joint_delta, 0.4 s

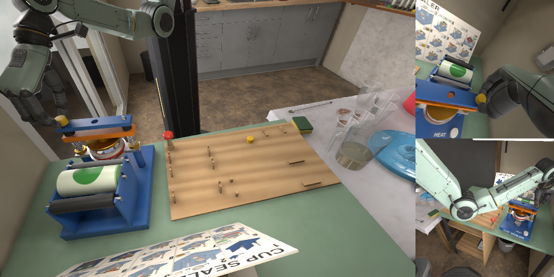R joints 75 22 92 15 -80 -23, 307 -581 1034, 0 0 -100, 64 -77 0, 14, tips 17 38 149, 30 75 150, 7 66 148, -14 52 68. Torso joints 807. Camera 851 -519 1328, -57 44 -69, 62 79 -1

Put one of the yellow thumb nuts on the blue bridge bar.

R421478531259510867486t506508498i499493498m500501501r500499500
